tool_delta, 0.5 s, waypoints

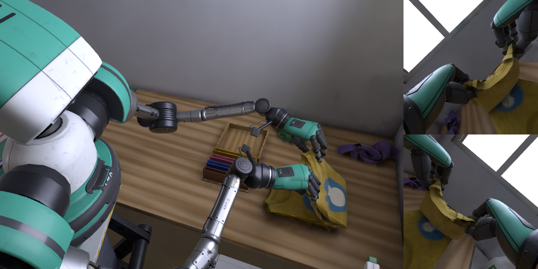R 271 680 550, 59 81 -4, 81 -58 4, 1, tips 14 35 125, 21 51 126, 7 51 127, -12 47 122, -28 49 109. L 326 680 678, 50 81 -31, -61 58 54, 1, tips 18 -37 126, 22 -55 127, 2 -51 126, -13 -47 122, -27 -49 109. Base. Camera 1680, -2 65 76, 100 3 0

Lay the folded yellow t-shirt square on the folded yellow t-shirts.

R521445512500500500499t505538481i498480490m498486492r500500500l500500500 L514557511500500500499t502460479i498523489m503512494r500500500l500500500 B500500500
